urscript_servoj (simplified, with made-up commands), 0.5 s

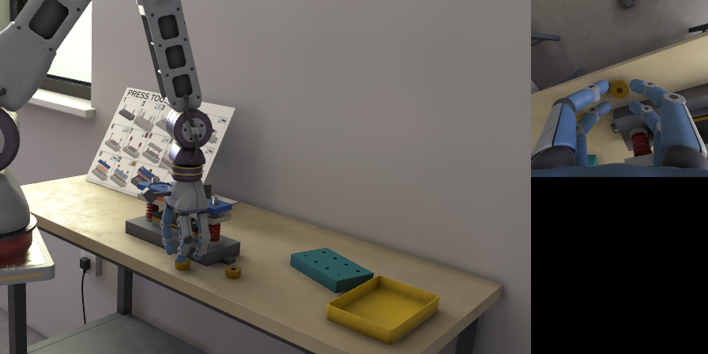R joints 7 25 138 -1 16 -102, 649 -45 839, 1 -1 -100, -11 99 -1, 29, tips 18 -22 146, 18 22 146, -18 22 147, -18 -22 147. Torso joints 395. Camera 214 -1160 1308, 46 85 -25, 89 -46 8
servoj([0.1203, 0.4446, 2.4154, -0.0156, 0.2736, -1.7835])
rq_move(197)
set_thumb([0.018, -0.022, 0.146])
set_index([0.018, 0.022, 0.146])
set_middle([-0.018, 0.022, 0.147])
set_ring([-0.018, -0.022, 0.147])
set_torso([0.395])

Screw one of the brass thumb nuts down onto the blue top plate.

servoj([0.1192, 0.5074, 2.4215, -0.0213, 0.2047, -1.7759])
rq_move(223)
set_thumb([0.018, -0.018, 0.146])
set_index([0.018, 0.018, 0.146])
set_middle([-0.018, 0.017, 0.147])
set_ring([-0.018, -0.017, 0.147])
